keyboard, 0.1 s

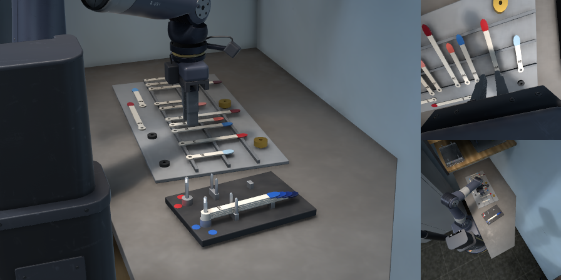R -45 555 1263, 0 100 -1, 29 -1 -96, 21. Base. Camera 1402, 0 43 90, 100 1 0

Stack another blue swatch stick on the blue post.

> a1 f2 w11
